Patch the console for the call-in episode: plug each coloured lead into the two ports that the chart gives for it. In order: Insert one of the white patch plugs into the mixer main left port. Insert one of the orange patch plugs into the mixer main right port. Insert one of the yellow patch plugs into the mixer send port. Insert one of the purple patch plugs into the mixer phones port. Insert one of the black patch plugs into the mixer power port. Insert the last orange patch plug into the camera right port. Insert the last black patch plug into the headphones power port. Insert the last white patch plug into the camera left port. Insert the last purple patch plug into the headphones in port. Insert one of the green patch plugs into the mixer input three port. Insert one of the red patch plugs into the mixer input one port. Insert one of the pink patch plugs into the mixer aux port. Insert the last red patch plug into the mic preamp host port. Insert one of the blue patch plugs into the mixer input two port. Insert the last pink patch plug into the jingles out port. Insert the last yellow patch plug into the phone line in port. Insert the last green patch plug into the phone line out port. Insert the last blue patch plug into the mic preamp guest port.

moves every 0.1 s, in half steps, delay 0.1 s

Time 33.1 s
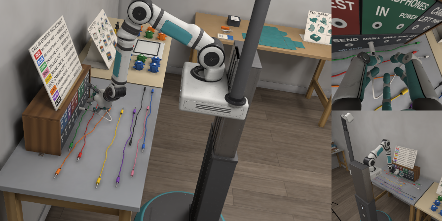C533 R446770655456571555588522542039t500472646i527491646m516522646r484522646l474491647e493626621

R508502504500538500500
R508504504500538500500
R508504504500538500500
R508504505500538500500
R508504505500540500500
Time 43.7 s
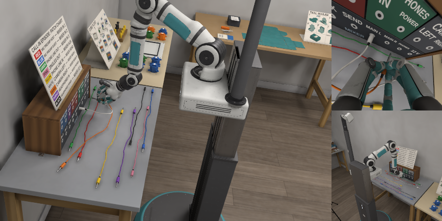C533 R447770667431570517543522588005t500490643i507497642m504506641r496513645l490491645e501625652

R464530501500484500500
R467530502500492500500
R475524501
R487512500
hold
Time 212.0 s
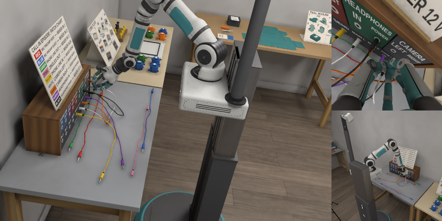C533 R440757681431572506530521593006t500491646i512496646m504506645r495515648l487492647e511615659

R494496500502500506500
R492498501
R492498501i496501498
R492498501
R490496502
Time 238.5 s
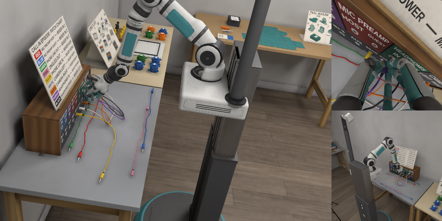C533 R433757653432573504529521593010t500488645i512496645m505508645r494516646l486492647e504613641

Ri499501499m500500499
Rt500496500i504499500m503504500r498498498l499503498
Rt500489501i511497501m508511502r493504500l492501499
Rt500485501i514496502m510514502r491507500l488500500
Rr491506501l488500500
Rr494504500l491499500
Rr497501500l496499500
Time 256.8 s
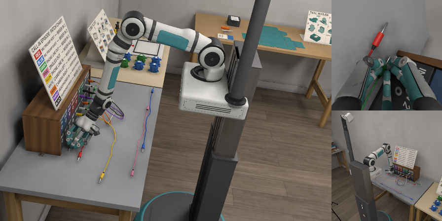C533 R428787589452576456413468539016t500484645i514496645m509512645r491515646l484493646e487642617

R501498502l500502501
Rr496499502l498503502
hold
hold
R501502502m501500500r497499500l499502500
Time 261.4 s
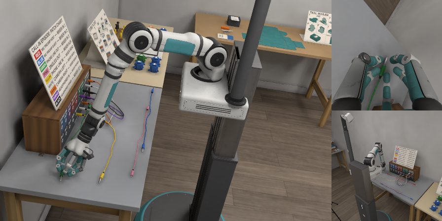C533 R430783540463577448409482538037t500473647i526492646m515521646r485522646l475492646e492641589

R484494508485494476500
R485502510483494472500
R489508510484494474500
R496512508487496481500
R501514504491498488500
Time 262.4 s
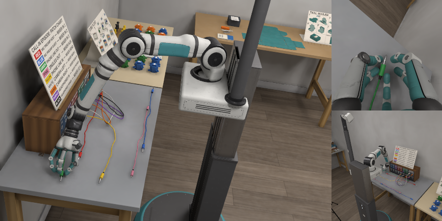C533 R426787542487574434406512533039t500472647i526491646m516522646r484523646l474491646e488654597

Rr500500501
Rl499500501
hold
R503500501t500503500i497501500m498498500r501498500l501501501
R503502503t500507500i494502500m496495500r503495499l505502500
R504506505t500510500i491503500m494492500r505492499l507503500
R506506504499498498500t500511500i489503500m494491500r507491500l509504500
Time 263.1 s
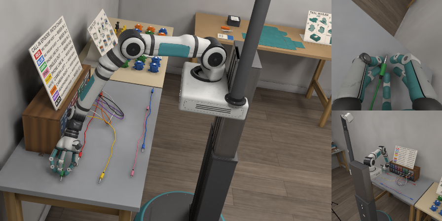C533 R426787543487574434406512533032t500477647i523492647m514520647r485520647l478492646e488654597

R510504503498498494500t500511500i489504500m494491500r507490500l498500501
R511504502497498493500t500505500i495502500m497495500r504492500
R513502501497498493500t500504500i495502500m497496500
R515502501498498494500t500502499i496501498m498497498r501494497l502504500
R513502500498498494500t500509495i487504492m492489492r507486491l512508495
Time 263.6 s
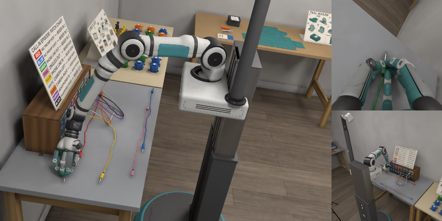C533 R428788543491574433407517531012t500488647i513496647m508510647r493515648l483491645e487656598

R509502501t500515489i479507484m487482484r512478483l521511487
R504500500t500516488i477507482m486481482r513475481l522512484
Rt500510493i484505489m492488490r508480487l514510490
Rt500511494i482506488m492488490r509478486l515511490
Rt500512493i481506487m491487489r510477484l516512488
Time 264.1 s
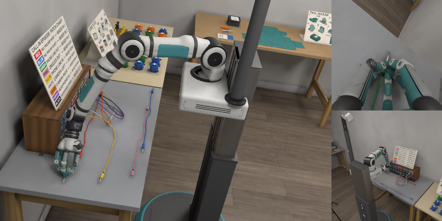C533 R429789543493573432407520530003t500492644i509497644m503505643r495514646l488491644e487657598

Rl516513488
hold
Rt500511493i482506488m492487490r509478486l515513489
Ri483505488m492488490r509479486l514513489
Rt500510493r508479486
Rt500510494i483505489m493488491l514513490
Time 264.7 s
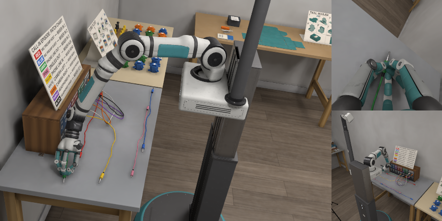C533 R429789543493573432407520530003t500492644i509497645m503506643r495514646l488492644e487657598

Ri484505489r508479487l513513490
R503496501m493489491
R503492501r508480487
R503488501t500509494
R504482499500502500500i485505490m494489492r507480488l512514491
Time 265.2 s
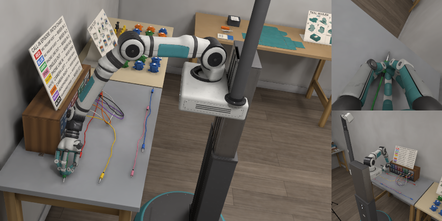C533 R429788543493573432407520530003t500492644i510497645m503506643r495514646l487492645e487656598

R504474494m494490492
R505466492500504500500
R508462486498506501500i485504490
R509458479498508501500
R509464479500508500500
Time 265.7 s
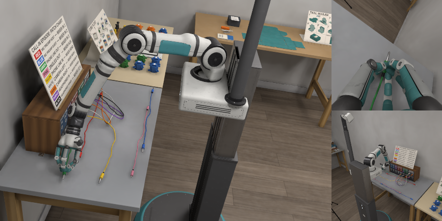C533 R431780539490573432408520535004t500492644i510497645m503506643r495515647l487492645e489647595

R507480489r507481488l512514490
R504494499500502500500l512515490
hold
hold
hold
hold
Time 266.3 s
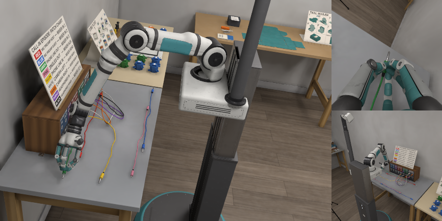C533 R431778538488573433409520537004t500492644i510497645m503506643r495515647l487492645e490644594

R502482495498502501500t500510493i483505488m492488490r508478486l514516488
R501464487496506501500t500511493i481506487m491486489r509477485l516517487
R503448480492508501500t500512492i481506486m491486488l516517486
R504440477490510502500
R502426471490512502500l516518486
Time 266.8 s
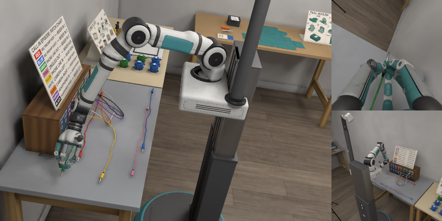C533 R431770534485570431411521540003t500493644i509498645m503506643r495515647l487492645e491640593

R502416465488514502500
R502408465486516503500
R503406469486516503500
R500404472484516504500
R500404477482518504500
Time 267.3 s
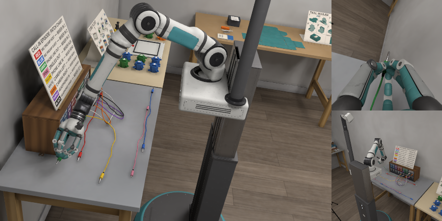C533 R430744525472561426417524551003t500493644i509498644m503506643r495515647l487493645e500620591

R501402480483520506500l516519485
R503400484484520508500
R501400487482522509500
R500400489481522511500r509476484
R499402492481522511500
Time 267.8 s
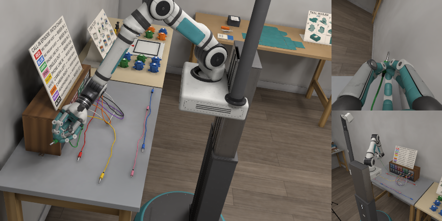C533 R429718520453546424427527562003t500493644i509498644m503506643r495515647l487493645e512605590

R500402494483522513500
R500400494483522513500t500512492i479506485m490484487r510475483l518519484
R499398492483524513500t500511492i481505486m491486488r509476484l516519485
R495400491484524514500
R489404493485526516500t500512492i479506485m490484487r510475483l518520483
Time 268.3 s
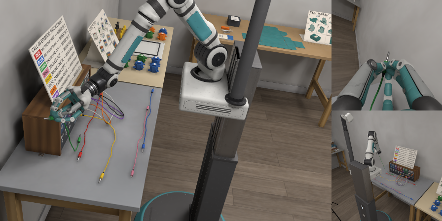C533 R428691518433528431438530572003t500493644i509498644m503506643r495515647l487493645e525593591

R483406495487528516500t500511492i481505486m491486488r509476484l517519484
R479410495487528516500t500512492i479506485m490484487r510475483l518520483
R471414498488528515500t500511493i481505486m491486488r509476484l517520484
R465422498490530514500t500513491i478506483m489483485r511473481l519520481
R458428501491532516500t500512492i479506485m490484487r510474483l518520483
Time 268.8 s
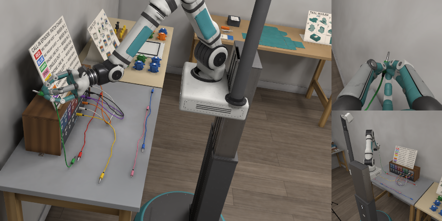C533 R421670517417513446452531582003t500493644i509498644m503506643r496515647l487493645e532589590

R450438504493532515500t500514490i476507482m488482484r511472480l521521480
R440450505494532513500t500516488i474507479m487480481r515471476l525512480
R431462509495532510500t500517487i473508477m486479479r516470474l527512478
R424476513497532510500
R421486517498530507500i473508478m486479480l525514479
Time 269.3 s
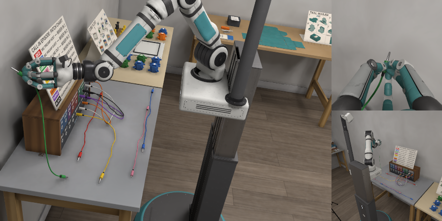C533 R404656518404500472473531591002t500493643i509498644m503506643r496514646l488491644e530592585

R427496516500526504500
R439500514499522503500
R455502512499516503500
R467500510499510503500
R484500508501506502500t500515489i476507481m488482483r514473478l522514482
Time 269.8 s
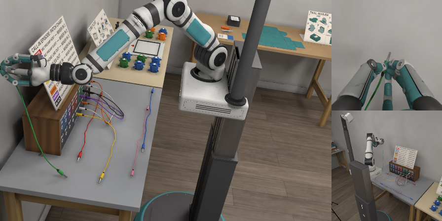C533 R386656522400497492492531595002t500493643i509498644m503506643r495514646l488491644e519604578

Rt500511493i481505487m491486489r511478484l517512487
hold
hold
hold
Rm491486488
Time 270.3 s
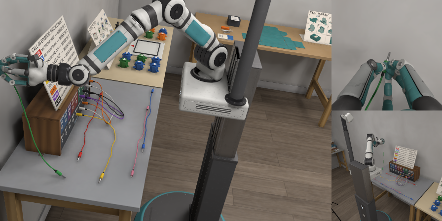C533 R385656522400496494493531595002t500493644i510498645m503505643r495514646l488491645e519605578

R503496503
hold
hold
R503496503
hold
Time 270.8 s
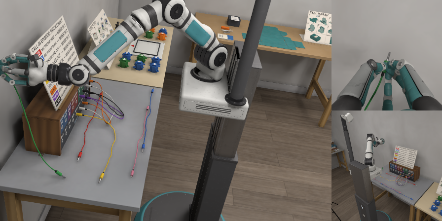C533 R385656522400496494493531595002t500493644i510498645m503505643r495514646l488491645e519605578

hold
hold
hold
hold
R502486510498502501500
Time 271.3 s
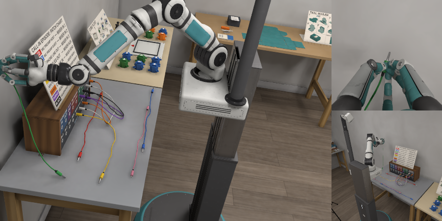C533 R385656522400496494493531595002t500493644i510498645m503505643r495514646l488491645e519605578

R499474520499504503500
R497466527500506504500
R497464531500508504500
R495462534500510504500
R496462536500510504500
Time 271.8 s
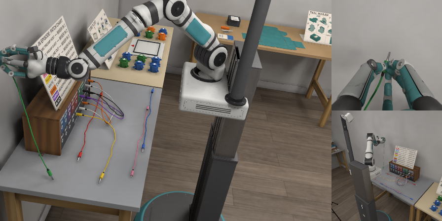C533 R384648529400493500497531595002t500493644i510498645m503505643r495514646l488491645e520602580

R499468537500510504500
R499472539501510504500
R500476534501508504500
R502482527500506504500
R504490516
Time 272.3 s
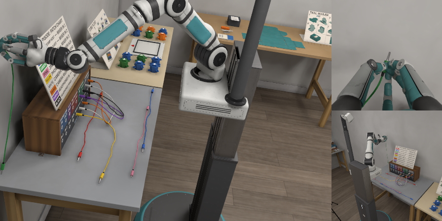C533 R383642537401490507503531595002t500493644i510498645m503505643r495514646l488491645e521600583

hold
R503496503
hold
hold
R503498503
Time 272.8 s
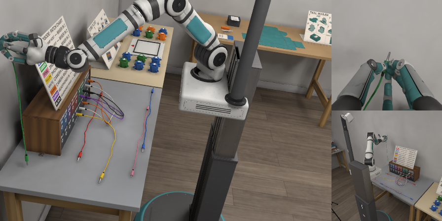C533 R383642538401489507504531595002t500493644i510498645m503505643r495514646l488491645e521600583

hold
hold
hold
hold
hold
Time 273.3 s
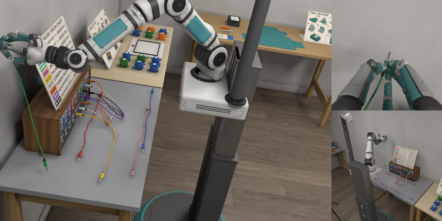C533 R383642538401489507504531595002t500493644i510498645m503505643r495514646l488491645e521600583

hold
hold
hold
hold
hold
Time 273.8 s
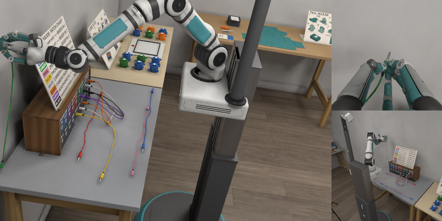C533 R383642538401489507504531595002t500493644i510498645m503505643r495514646l488491645e521600583

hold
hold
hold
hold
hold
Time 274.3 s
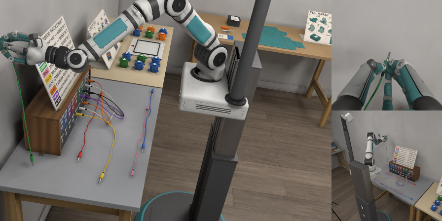C533 R383642538401489507504531595002t500493644i510498645m503505643r495514646l488491645e521600583

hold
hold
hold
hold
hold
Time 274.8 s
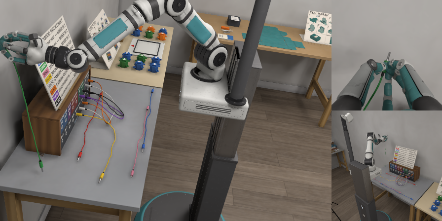C533 R383642538401489507504531595002t500493644i510498645m503505643r495514646l488491645e521600583

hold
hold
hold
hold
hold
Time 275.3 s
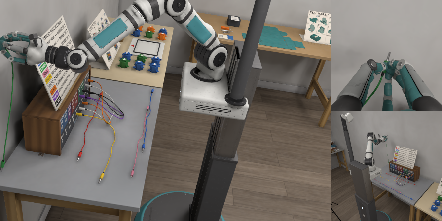C533 R383642538401489507504531595002t500493644i510498645m503505643r495514646l488491645e521600583

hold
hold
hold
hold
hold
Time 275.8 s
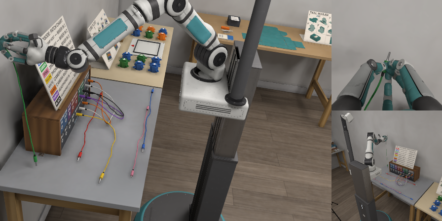C533 R383642538401489507504531595002t500493644i510498645m503505643r495514646l488491645e521600583

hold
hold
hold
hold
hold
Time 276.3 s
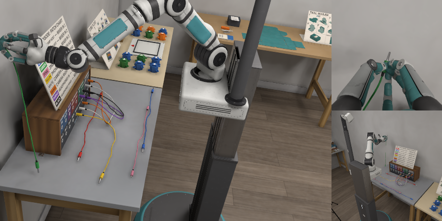C533 R383642538401489507504531595002t500493644i510498645m503505643r495514646l488491645e521600583

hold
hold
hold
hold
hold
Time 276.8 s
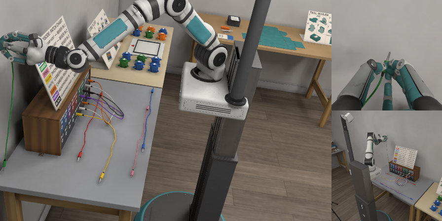C533 R383642538401489507504531595002t500493644i510498645m503505643r495514646l488491645e521600583

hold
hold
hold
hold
R514510503499502496500
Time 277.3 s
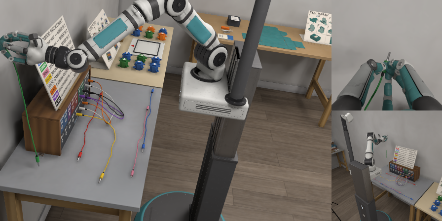C533 R383642538401489507504531595002t500493644i510498645m503505643r495514646l488491645e521600583

R527526505500504494500
R541540502499504492500
R549550501498504488500
R559558499499504485500
R568564500498506484500t500512492i479506485m490485487r512476483l519512486
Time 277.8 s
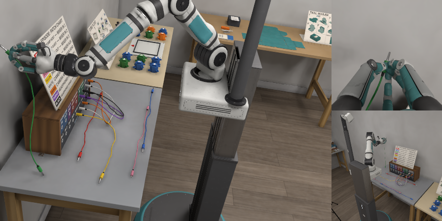C533 R393654538401499511510531595002t500493644i510498645m503505643r495514646l488491645e525598582

R570570500498506484500t500515489i476507481m489483484r513474479l521513483
R570572498497504482500t500517488i474508479m487481481r515472476l524514480
R565574497497504482500t500518487i473508477m486480480r516471475l525515479
R559578499497504482500
R554584501497504480500t500515489i475507481m488482483r514473478l523514482
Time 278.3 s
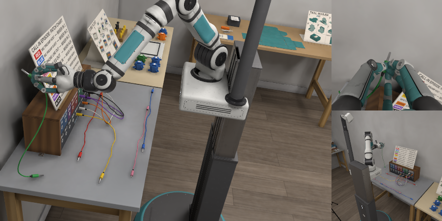C533 R411675537402515514518531593002t500493644i509498644m503505643r495514646l488491645e529597578

R548588503497506480500t500513491i478506484m490484486r513476481l520513485
R544588505497506480500t500514490i477507482m489483484r513474479l521513483
R543590506497504480500t500511492i481506486m491486488r511478484l517512487
R541590508495504481500
R543588512495504481500
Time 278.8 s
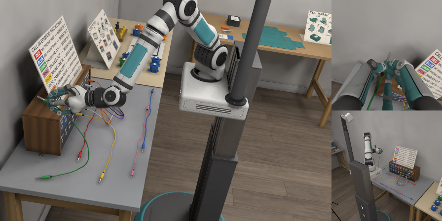C533 R421697537406531517527529592002t500493644i509498644m503505643r495514646l488491645e528600574

R542588516496504482500
R543588518497506482500
R542586521497506482500
R543584524495504481500t500512492i479506485m490485487r512477482l519512486
R545582535496504482500t500511493i481506486m491486489r511478484l517512487
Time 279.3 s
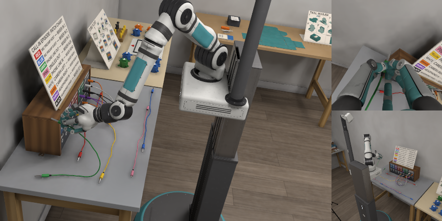C533 R433724542415548520536527589002t500493644i509498644m503505643r495514646l488491645e525607568

R545578545496504484500
R545570558494504485500
R544562567495502487500
R541554576498502488500
R540550579498502488500
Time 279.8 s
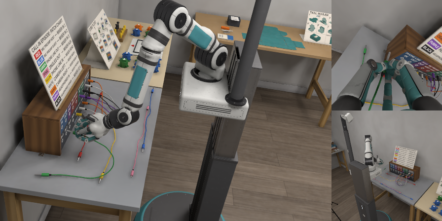C533 R444742555421558520542525587002t500493644i509498645m503505643r495514646l488491645e521610568

R539548582496502489500
R540546583497502491500
R532546586498504490500
R521544590498502490500
R504542592497502491500
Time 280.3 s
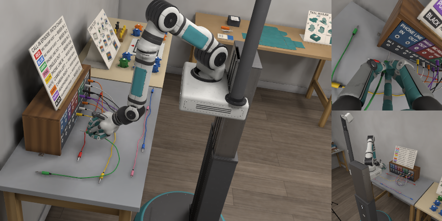C533 R453756580429567521546523586002t500493644i509498645m503505643r495514646l488491645e512614577

R492536593497502493500
R477532594498500494500
R468530591498500494500
R458534582498500494500
R453536569t500513492i479506485m491485487r512477483l519513486
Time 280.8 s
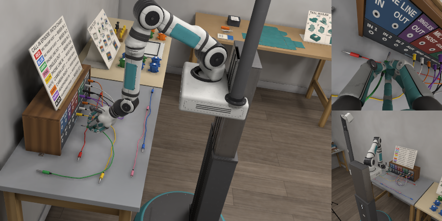C533 R446766603433572519548522585002t500493644i509498645m503505643r495514646l488491645e499620595

R454538549499500498500
R459536532t500515490i476507482m489483484r514474479l521514483
R468532516t500517488i474508479m487481481r515472476l524515480
R476524509t500518486i473508477m486480479r516471474l525515478
R488512502500500500500t500515489i475507481m488482483r514473478l523514482
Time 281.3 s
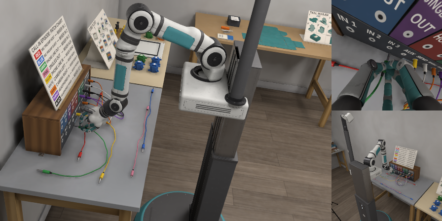C533 R436775611434573519548521585002t500493644i509498644m502505643r495513646l488491645e493628602

Rt500511492i481506486m492486488r511478484l517512487
hold
hold
R499498503501490502500
R497498503501482502500
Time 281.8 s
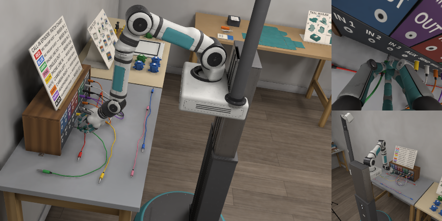C533 R435776611433572518546521586002t500493644i509498644m502505643r495514646l488491645e492630603

R496498506501486502500
R495496504
R494498502
R494498502
R493498503
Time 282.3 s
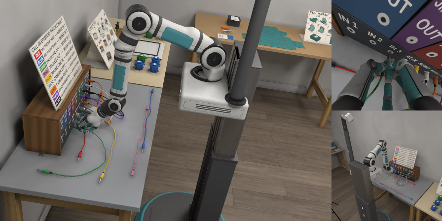C533 R433776611432572514540521589002t500493644i509498644m502505643r495514646l488491645e492631605

R491496503
R491498503
R491498503
hold
hold
